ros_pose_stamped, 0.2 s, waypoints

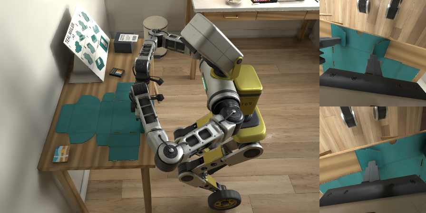R 385 -61 22, 0 16 -99, 2 99 16, 0. L 394 78 64, 0 -16 -99, 1 99 -16, 0. Base. Camera 357 860 985, -4 -68 -73, -100 6 0
right_pose: {position: {x: 0.3848, y: -0.0611, z: 0.0220}, orientation: {x: -0.008, y: -0.997, z: -0.082, w: 0.001}}
right_gripper: {position: 0.0000}
left_pose: {position: {x: 0.3937, y: 0.0780, z: 0.0636}, orientation: {x: 0.004, y: 0.997, z: -0.080, w: 0.000}}
left_gripper: {position: 0.0000}
base: {forward: 0.0000, left: 0.0000, turn_left: 0.000}

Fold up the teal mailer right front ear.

right_pose: {position: {x: 0.3840, y: -0.0618, z: 0.0140}, orientation: {x: -0.008, y: -0.997, z: -0.082, w: 0.001}}
right_gripper: {position: 0.0005}
left_pose: {position: {x: 0.4213, y: 0.0796, z: 0.0906}, orientation: {x: 0.005, y: 0.997, z: -0.080, w: 0.000}}
left_gripper: {position: 0.0013}
base: {forward: -0.0001, left: 0.0000, turn_left: 0.000}
